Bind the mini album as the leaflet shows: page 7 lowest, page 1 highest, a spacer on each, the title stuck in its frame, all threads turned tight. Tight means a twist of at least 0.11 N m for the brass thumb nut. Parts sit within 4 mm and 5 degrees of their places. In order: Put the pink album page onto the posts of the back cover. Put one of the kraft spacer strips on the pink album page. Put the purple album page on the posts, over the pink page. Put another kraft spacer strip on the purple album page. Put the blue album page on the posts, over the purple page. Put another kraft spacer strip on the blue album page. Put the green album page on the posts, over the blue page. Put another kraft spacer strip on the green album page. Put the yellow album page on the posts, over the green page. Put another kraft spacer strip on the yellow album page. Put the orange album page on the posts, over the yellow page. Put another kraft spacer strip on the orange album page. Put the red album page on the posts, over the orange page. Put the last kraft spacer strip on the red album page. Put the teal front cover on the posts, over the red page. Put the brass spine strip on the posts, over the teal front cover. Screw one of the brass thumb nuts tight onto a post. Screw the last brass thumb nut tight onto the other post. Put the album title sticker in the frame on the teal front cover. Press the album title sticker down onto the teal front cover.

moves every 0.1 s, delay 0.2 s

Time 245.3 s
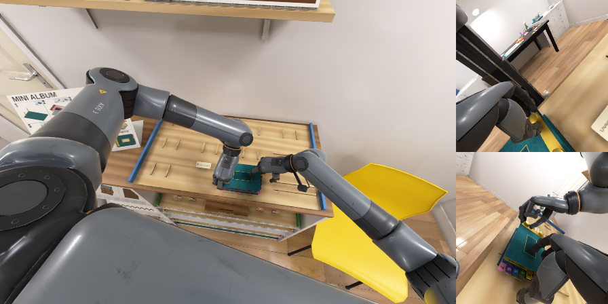C556 R536666328485599505406484530047t517503623i528590624m506544575r487540567e604605244 L495663325499600500527501596022t516472624i525435624m506434624r486457557e438565330 E519556

L499500500500449500500i500499500m500499500r500501505
L499500500500449500500i500499500r500501504
L500500500500449499500r500501504e465487483
L500500500500454499500
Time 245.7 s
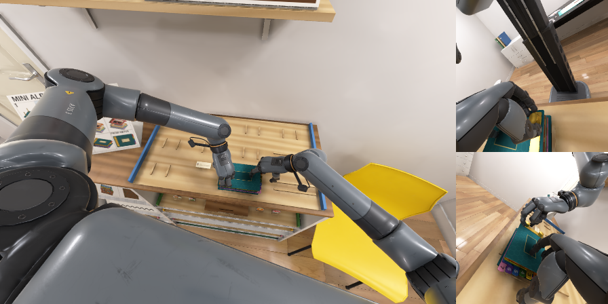C556 R536666328485599505406484530047t517503623i527590624m506544575r487540567e604604244 L495663325498600499452500588023t517473624i525434624m506433624r487459563e423562326 E519556

L500500500501462500500
L500501500501466500500
L501500500501471499500
L502500498500475498500e481509484
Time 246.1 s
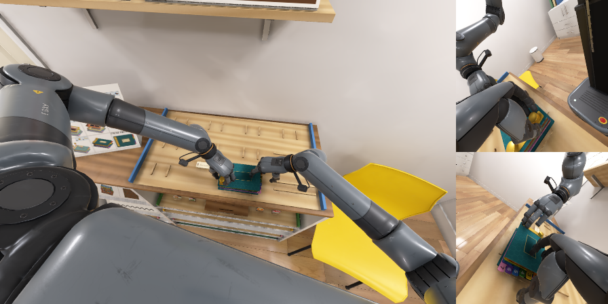C556 R536666328485599505406484530047t517503623i527589625m506544575r487540567e604605244 L495663325498600500409498541024t517473624i525433625m506433624r487459566e411557320 E519556

L501500498500477499500
L500500498500476499500
L501500499501472499500
L501501500501469500500
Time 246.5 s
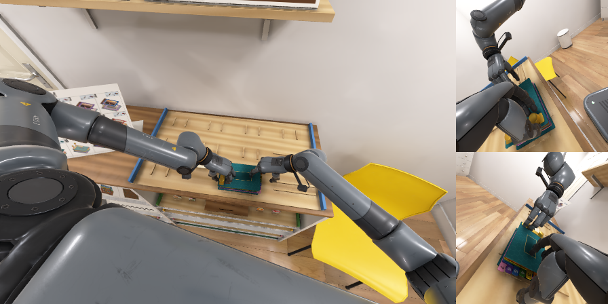C556 R536666328485599505406484530047t517503623i527590625m506544575r487540567e604605244 L495663325499600499400499503024t517473624i525433625m506433624r487459566e403560313 E519556

L500501501501466500500
L501500501502463500500
L501500501502460500500
L501499501501456500500
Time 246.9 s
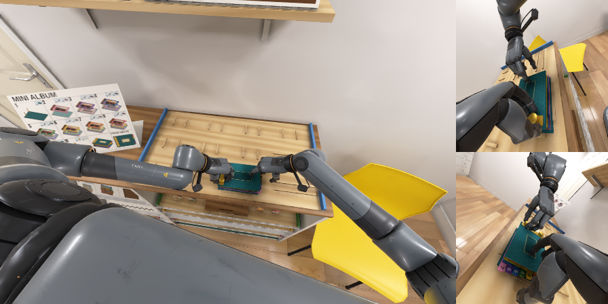C556 R536666328485599505406484530047t517503623i527589625m506544575r487540567e604605244 L495664325499600498410498457024t517473624i525433625m506433624r487459566e394575299 E519556

L501500501501452500500e515549469
L501500501502450501500
L502500501502449501500
L502500500501456501500e538542480
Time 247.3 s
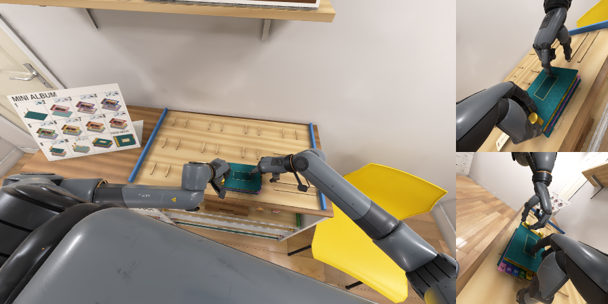C556 R536666328485599505406484530047t517503623i527589625m506544575r487540567e604604244 L495663325500600498457498410024t517473624i525433625m506433624r487459566e396594284 E519556

L501500500501476501500
hold
L500500500500499501500
hold
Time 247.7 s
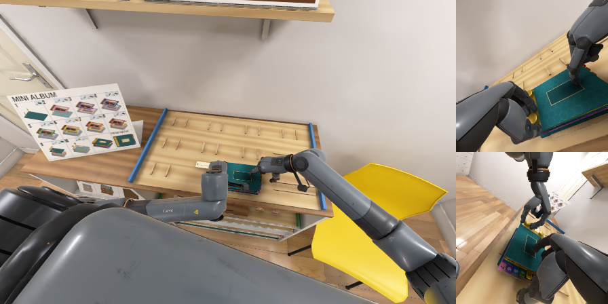C556 R535666328485599505406484530047t517503623i528590625m506544575r487540567e603605244 L495663325500600499505499400024t517473624i525433625m506433624r487459566e408611276 E519556

hold
hold
hold
L500500502
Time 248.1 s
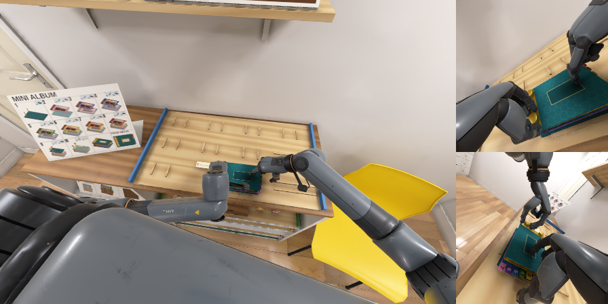C556 R536666328485599505406484530047t517503623i527589625m506544575r487540567e604604244 L495663324499600499506499400024t517473624i525433625m506433624r487459566e409611276 E519556

hold
L501500501
hold
hold
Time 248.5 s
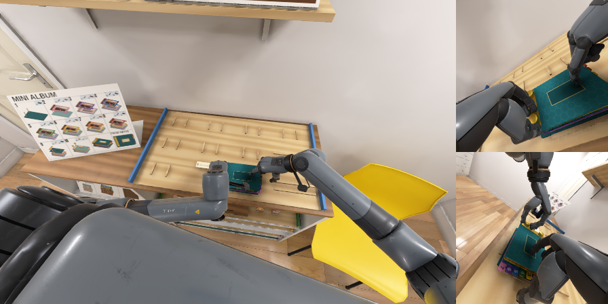C556 R536666328485599505406484530047t517503623i527589625m506544575r487540567e604605244 L495663325499600499506499400024t517473624i525433625m506433624r487459566e410611276 E519556

L500500501500502500500t500498500i500502500m500501500
L500500501500505500500t500495500i500505500m500504500
L500500500500511500500t500495500
L500500500500518500500t500500499i500504500m500505500
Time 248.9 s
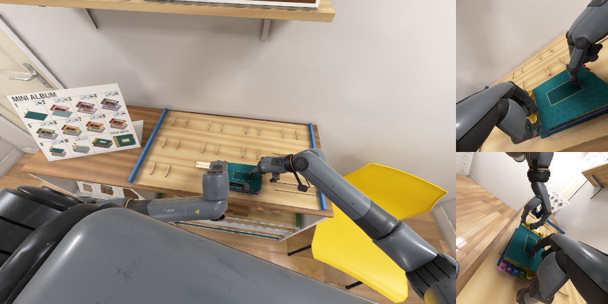C556 R536666328485599505406484530047t517503623i527590625m506544575r487540567e604605244 L495663325499600499503499400022t517473624i525434625m506433624r487459566e409611276 E519556

L499500501500530499500t500497499i500501500m500500499e474470515
L499500501499541499500t501491498i500503499m500502499r500500499
L499500501499545500500t501485496i500505498m500504498r500500497
L499500501500544499500t501480494i499508497m500507497
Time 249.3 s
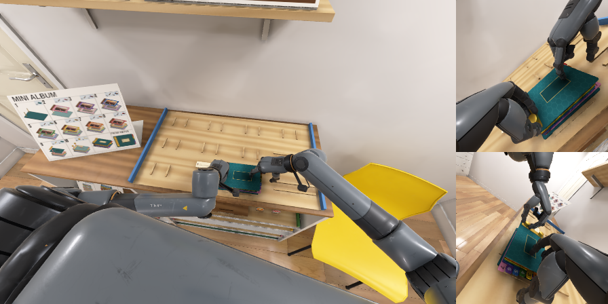C556 R536666329485599505406484530047t517503623i527590625m506544575r487540567e604605244 L495663325499600500468499405017t517471623i525438625m506437624r487459566e402604280 E519556

L499500502500540499500t500482494r500500497
L500500502499537499500r500500497
L500500503499535499500t500484495m500507498
L500499503499533499500r500500497
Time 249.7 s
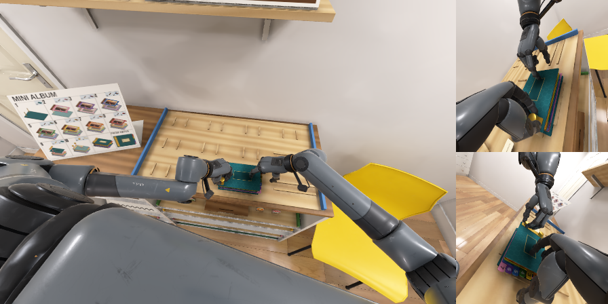C556 R536666329485599505406484530047t517503623i527589625m506544575r487540567e604605244 L495663324499600500419499442013t518468623i525440624m506438623r487459563e394586290 E519556

L501499503500532500500m500506498r500500497e515461538
L501500503500531500500t500485495i500506498
L501499503499528499500t500486496i500505499m500505498r500499498
L501499503499525499500r500499498
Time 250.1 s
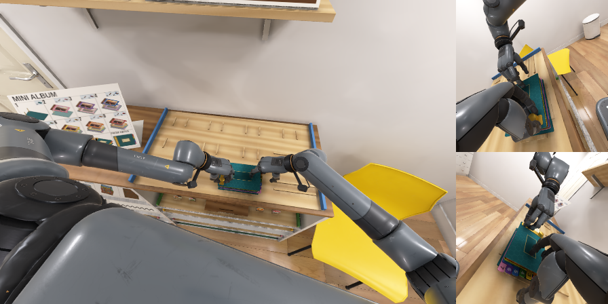C556 R536666329485599505406484530047t517503623i527589625m506544575r487540567e604605244 L495663324499600500401499488013t518468623i525440624m506438624r487459559e397570304 E519556

L501500504500524500500t499487496i500504499e528471528
L501500504500525501500r500499499e520490517
L501499503500528501500t499488496m500504498e510508507
L502499503500531500500t498489497
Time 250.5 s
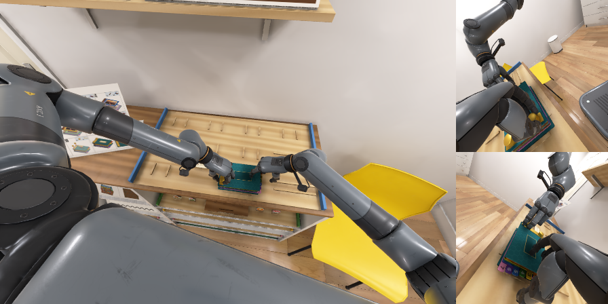C556 R536666329485599505406484530047t517503623i527589625m506544575r487540567e604605244 L494663325500600500403500525013t518468623i525439624m506438624r487458557e407556317 E519556

L502500503499536500500
L502499502499543500500m500505498
L503499502499546500500m500506498e531512516
Ri500497500 L503499502499547500500
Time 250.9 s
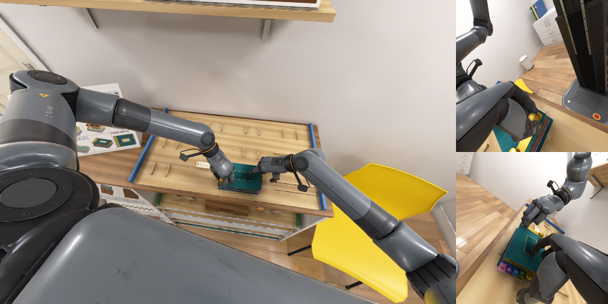C556 R536666329485599505406484530047t517503623i527589625m506544575r487540567e604604244 L495663325499600500427500568013t517468623i525439624m506437624r486458557e413560320 E519556

L503499501500547500500
L504499501500547500500e537506513
L504500501500547500500e538503512
L503499500499548500500e534502509
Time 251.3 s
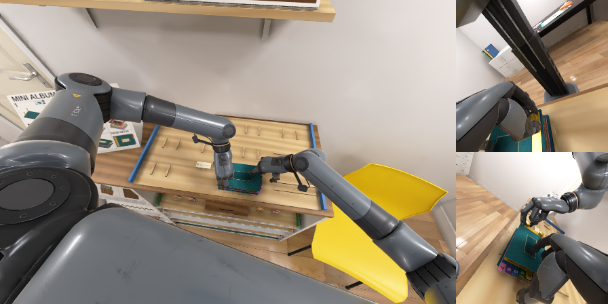C556 R536666328485599505406484530047t517503623i527589624m506544575r487540567e604604243 L494663325500600500488500599014t517468623i525439624m506437624r486458557e425565326 E519556

L503499500499548500500
L503500499500547500500e531499506
L503499499500547500500
L503500499500547500500
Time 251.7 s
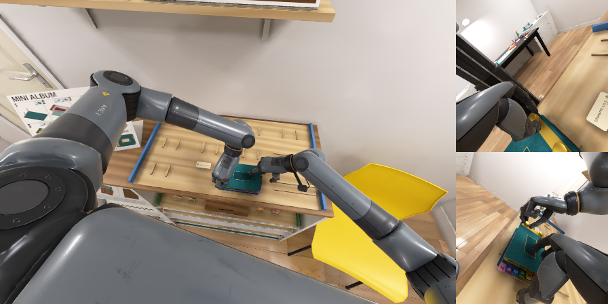C556 R536666328485599504406484530047t517503623i527589624m506544575r487540567e604604243 L495663325500600499555501584013t517468623i525439624m506437624r486458557e439566330 E519556

L503500499500547500500e521493503
L502500499500546500500t499491497i500504499m500505498e521488503
L501500499500532500500
hold
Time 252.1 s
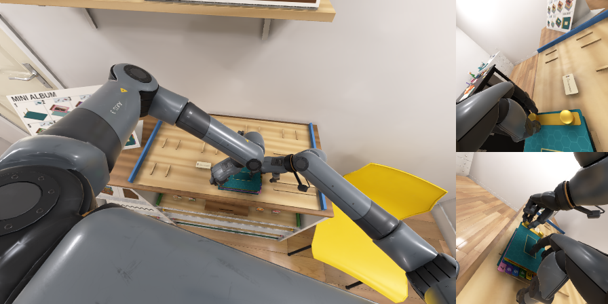C556 R536666328485599504406484530047t517503623i527589624m506544575r487540567e604604243 L495663326500600499596500529013t517468623i525439624m506437624r486458557e449564332 E519556

hold
L500500499500497501500
L500500499500490501500t500496499i500502499m500502499
Ri500497501 L500500499500473500500t501500500i500499500m500499500
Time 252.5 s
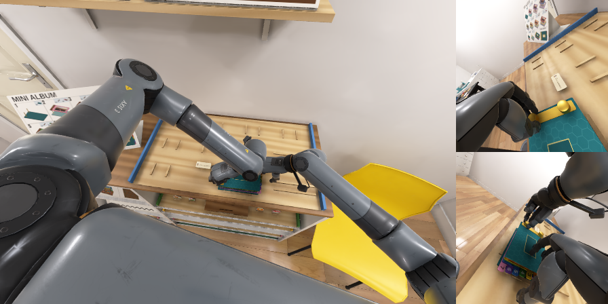C556 R536666328485599504406484530047t517503623i527589624m506544575r487540567e604605243 L495663326500600499599500510014t517468623i525439624m506437624r486458557e452562332 E519556

L500500499500458500500t500501500i500498500e488505499
L500500499500451500500t500502500i500498500m500498500
L500499500500449500500t500502500i500498500m500497500
L500499500500448500500t500502500i500498500e472502496
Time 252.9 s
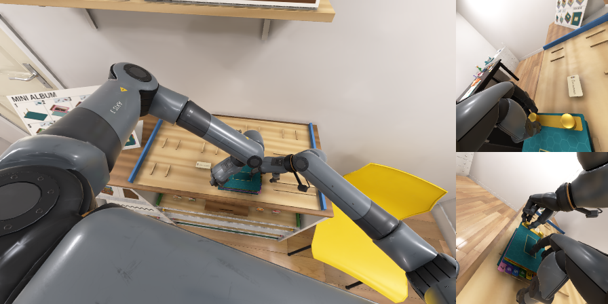C556 R536666328485599505406484530047t517503623i527590625m506544575r487540567e604604244 L495663325499600499584501554017t517470623i525437625m506435624r486458557e449563332 E519556

L499500500500449500500m500499500
L499500501500449500500m500501500
L499500501500449500500i500499500r500500501e465496491
L499500501500450500500i500499500r500501502
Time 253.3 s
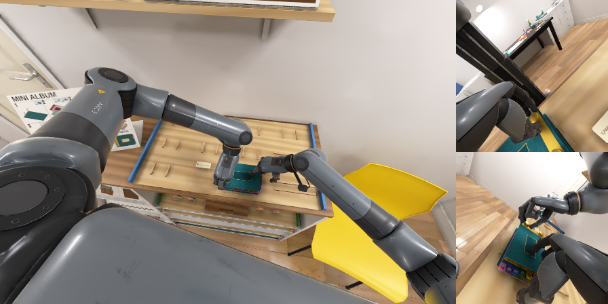C556 R536666328485599505406484530047t517503623i527590625m506544575r487540567e604604244 L495663325499600500522500597022t517472623i525434625m506433624r486458557e437565330 E519556

L499501500500450499500t500501500i500499500r500501505
L499501500500449499500m500499500r500502506e463489484
L499500500500450500500t500501500r500501505
Ri500496500 L500500500500457500500r500501504
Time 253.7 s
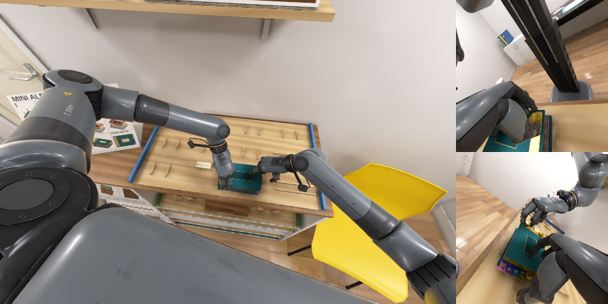C556 R536666328485599505406484530047t517503623i527590625m506544575r487540567e604604243 L495663325499600499448500586022t517472623i525433625m506434624r487459560e422563325 E519556

L500501500501464499500r500500503e484486491
L500501501501468499500
L500500500501473499500r500500502
L501500498500477499500e483508486
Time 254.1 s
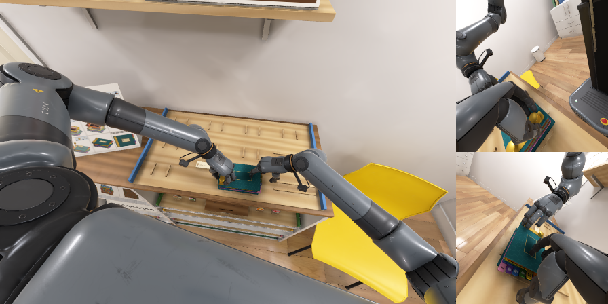C556 R536666328485599505406484530047t517503623i527590624m506544575r487540567e604604244 L495663325499600499408499539023t517473623i525433625m506433624r487460565e411556320 E519556

L501500497500479499500
L500500498501478500500
L500500500501474500500
L500501500501469500500
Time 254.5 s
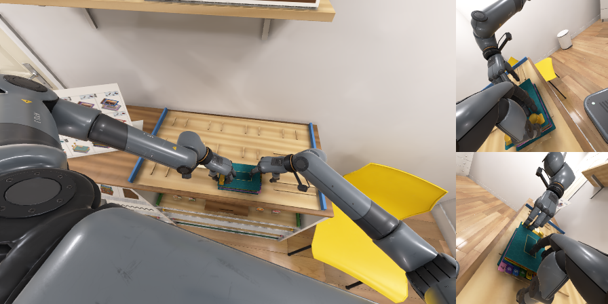C556 R536666328485599505406484530047t517503623i528590624m506544575r487540567e604604244 L495663325499600498400499504024t517473623i525433625m506433624r487460567e404559314 E519556

L500501501502466500500
L501500501502464500500
L501500501502461500500
L501500501502457501500
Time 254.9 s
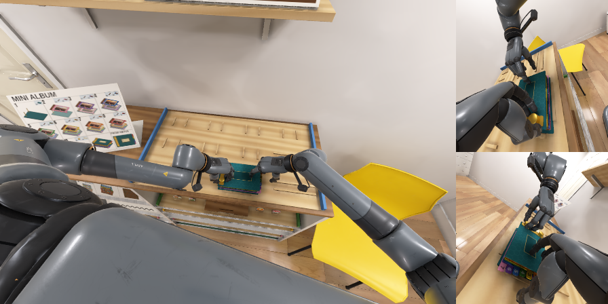C556 R536666328485599505406484530047t517503623i528590624m506544575r487540567e604604244 L495663325499600498409498458024t517473623i525433625m506433624r487460567e395574299 E519556

Ri499495500 L501500501502453501500
L501500501502450501500
L501500501501449501500e535551474
L501500500501455501500
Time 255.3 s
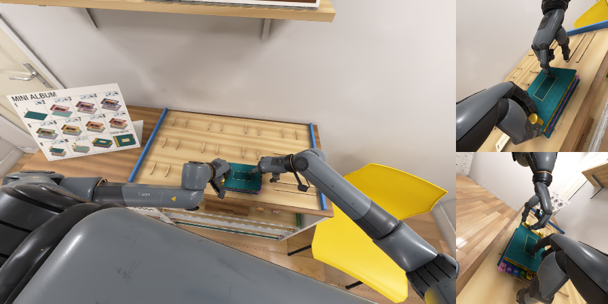C556 R536666328485599505406484530047t517503623i527590624m506544575r487540567e604604244 L495663325500600498455498411024t517473623i525433625m506433624r487460567e396594285 E519556

L501500500501474501500
hold
L500499501501499501500
R501505500i499495501
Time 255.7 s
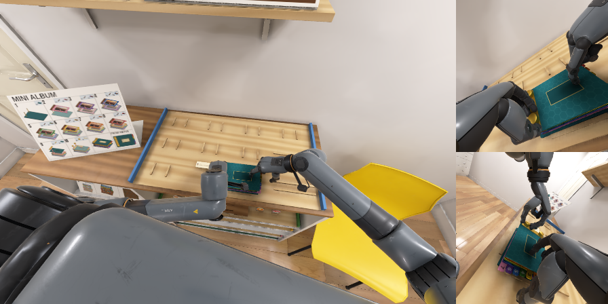C556 R535666328485599505406484530047t517503623i528590624m506544575r487540567e603605244 L495664325500600499505499400024t517473623i525433625m506433624r487460567e408610276 E519556

L501500500500501501500t500497500i500504500m500503500
L501500500500503501500t500496500i499505500m500504500
L501500501500506500500i500505500
R501506499 L500500501500512500500t500499500m500504500
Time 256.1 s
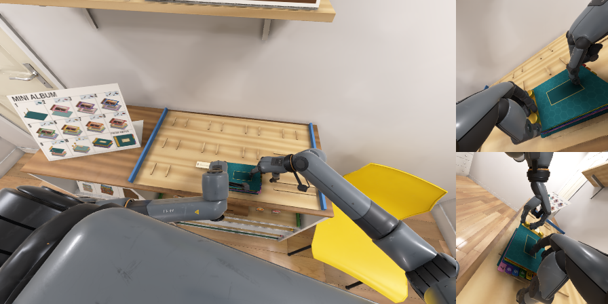C556 R536666329485599505406484530047t517503623i527589624m506544575r487540567e604604244 L495663325499600499504499400021t517472623i525435625m506434624r487460567e409611276 E519556

L499500501500520500500t500495499i500503499m500501500r500500499e481480511
R501505499 L500500501500532500500t501487496i500506498m500504498r500500497
L500500501499542499500t501481494i499508497m500506497
L499499501499545499500t501483494r500500497
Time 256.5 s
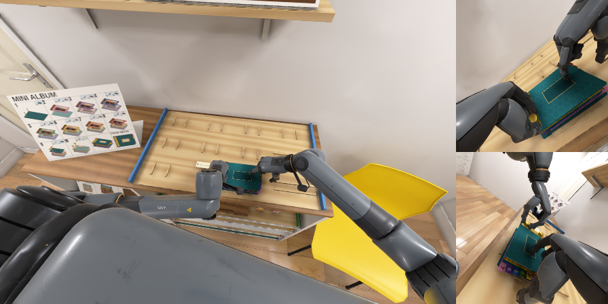C556 R536666329485599505406484530047t517503623i527590625m506544575r487540567e604605244 L495663325499600500480499402016t517471624i525439625m506437624r487460566e405606278 E519556

L499499502500543499500t501483495i499507498m500507498r500500497e482454527
Ri499495500 L500499502500540499500r500500497
L500499503500537500500t500484495r500500497
L500499503499534500500t500485496m500506498r500500497
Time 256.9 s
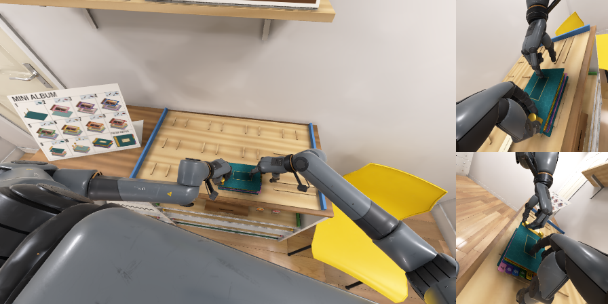C556 R536666329485599505406484530047t517503623i527589625m506544575r487540567e604605244 L495664324499600500425499434013t518468623i525440624m506438624r487460562e395589288 E519556

L500499503499532499500t500487496i500506498m500505498
L500499503499531499500t500488497i500505499m500504498r500499497
L500499503500530499500t499489497i500504499
L501500503500527500500t499490497
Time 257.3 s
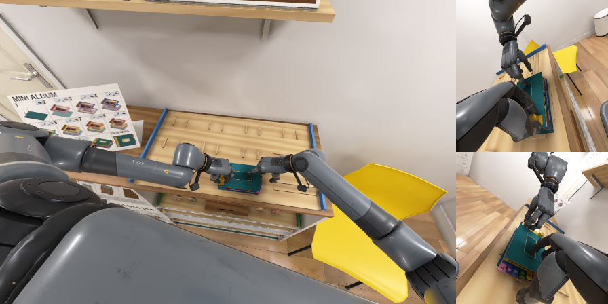C556 R536666329485599505406484530047t517503623i527589624m506544575r487540567e604605244 L495664324499600499402499478013t518469623i525440624m506438624r487460559e395573301 E519556

L501500503500525500500t499490497m500503498r500499499
L500499504500524501500t499491498i500503499m500503499r500498499e530470529
L501500504500525501500e520490517
L501499503500528500500i500505499e511509507
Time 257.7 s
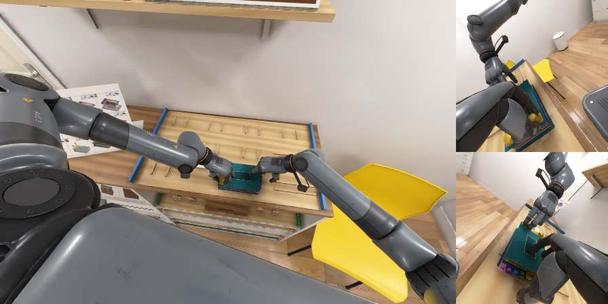C556 R536666329485599505406484530047t517503623i527589624m506544575r487540567e604605244 L495664325500600500402500518014t518469623i525440625m506438624r487458557e405558315 E519556

Ri499496501 L501499501499531500500t498491497i500505498
L502499501499537500500
L502499501499543500500t498493498i500504499
L503499501499547500500t499492498
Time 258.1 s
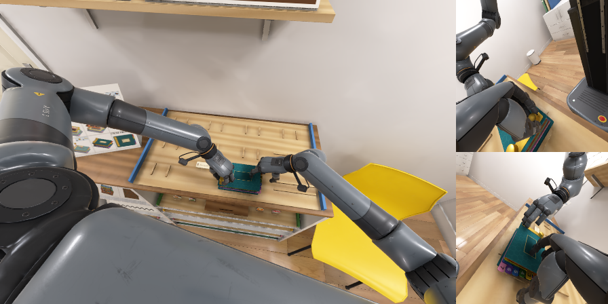C556 R536666329485599505406484530046t517503623i527589625m506544575r487540567e604605244 L495664325499600500418499557014t517469623i525439625m506437624r486457556e411558320 E519556

L503499501499548500500t500490497i500504499m500505498e535511516
Ri500497500 L503499501500547500500t500490497m500504498
R502505499 L503499500500547500500t500491497e536505513
L503499500500547501500
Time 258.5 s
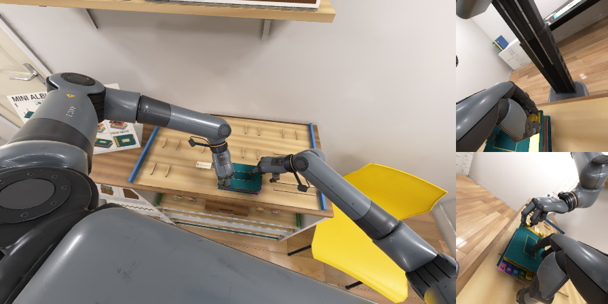C556 R536666328485599505406484530046t517503623i527589625m506544575r487540567e604604243 L495663325500600499473501596014t517469623i525440625m506438624r486457556e422564325 E519556

L503499500500547501500e535502509
L503499499500547500500t499489497
L503499499500548500500t499488497i500505498m500505498e531498506
L503499499500548501500i500506498
